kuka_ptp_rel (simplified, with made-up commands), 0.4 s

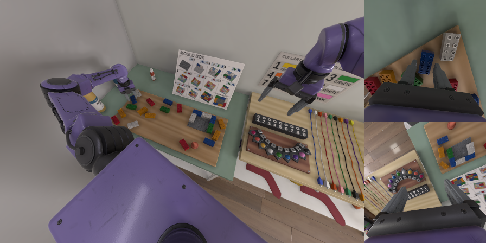R joints 135 10 49 77 114 93 -163, 537 -56 355, 0 0 -100, 0 100 0, 94. L joints 125 93 28 69 -60 -76 -118, 350 687 49, 0 -1 -100, 90 -43 0, 43. Torso joints 762. Base. Head 38 59. Camera 103 42 704, 40 31 -86, 61 -79 0

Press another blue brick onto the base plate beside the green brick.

R: PTP_REL {A1 0.09, A2 0.09, A3 0.02, A4 0.18, A5 0.00, A6 -0.06, A7 0.09}
L: PTP_REL {A1 -2.47, A2 -2.75, A3 -2.43, A4 -1.41, A5 3.48, A6 4.17, A7 -2.73}
